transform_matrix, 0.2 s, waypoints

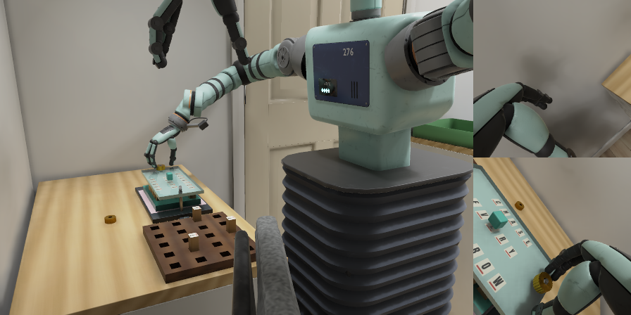R 423 -369 61, 9 -2 -100, 98 16 9, 41, tips 7 7 104, 18 61 105, 4 60 105. L 499 266 355, 0 0 -100, -100 0 0, 81, tips 13 10 103, 18 -89 104, 3 -90 105. Base. Camera 638 671 350, -39 -89 -25, -92 40 -1
right matrix: -0.159 0.983 0.092 0.423 0.987 0.161 -0.019 -0.369 -0.034 0.088 -0.996 0.061; gripper: 0.041; thumb: 0.007 0.007 0.104; index: 0.018 0.061 0.105; middle: 0.004 0.060 0.105
left matrix: -0.001 -1.000 -0.002 0.499 -1.000 0.001 0.001 0.266 -0.001 0.002 -1.000 0.355; gripper: 0.081; thumb: 0.013 0.010 0.103; index: 0.018 -0.089 0.104; middle: 0.003 -0.090 0.105
base: 0.000 0.000 0.000

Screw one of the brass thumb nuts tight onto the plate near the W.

right matrix: -0.162 0.982 0.094 0.423 0.986 0.164 -0.014 -0.369 -0.029 0.090 -0.996 0.071; gripper: 0.028; thumb: 0.013 0.019 0.104; index: 0.017 0.059 0.105; middle: 0.004 0.059 0.105
left matrix: 0.000 -1.000 -0.002 0.498 -1.000 0.000 0.000 0.265 0.000 0.002 -1.000 0.355
base: 0.001 0.000 0.001
